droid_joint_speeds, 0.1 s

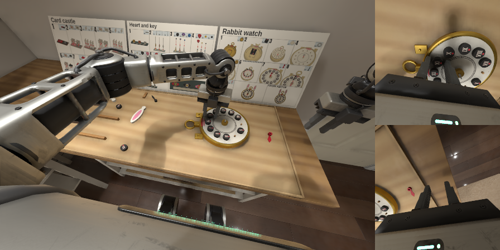R joints 66 68 -65 96 -98 94 38, 438 -380 90, 0 0 -100, -20 -98 0, 35. L joints 80 7 -88 74 -100 87 60, 473 -20 51, 0 0 -100, -12 -99 0, 35. Torso joints 355. Base. Head 10 53. Camera 113 13 439, 59 10 -80, 17 -98 0

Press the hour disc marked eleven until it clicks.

[0.00, 0.00, 0.00, 0.00, 0.00, 0.00, 0.00, 0.68, 0.06, 0.04, 0.04, 0.05, 0.05, 0.06, 0.00, 0.68, 0.000, 0.000, 0.000, 0.00, 0.00, 0.00]
